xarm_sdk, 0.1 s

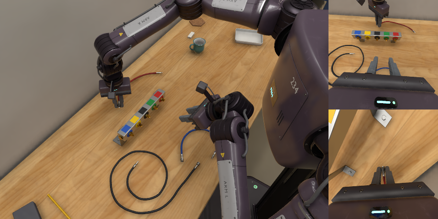R 604 -234 53, 0 0 -100, 97 22 0, 12. L 341 -110 170, 59 -39 -71, -55 -83 0, 30. Base. Camera 373 415 846, 5 -62 -78, -100 -7 0
right.set_servo_cartesian([604.3, -234.5, 53.5, 179.9, -0.2, 102.9])
right.set_gripper_position(93)
left.set_servo_cartesian([341.0, -109.7, 169.6, 180.0, -45.2, -33.6])
left.set_gripper_position(235)
base.move(0.0, 0.0, 0.0)

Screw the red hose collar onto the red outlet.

right.set_servo_cartesian([594.5, -233.0, 101.4, 179.9, -0.3, 93.9])
right.set_gripper_position(0)
left.set_servo_cartesian([340.8, -109.4, 169.7, 180.0, -45.2, -33.7])
base.move(0.0, 0.3, 0.0)
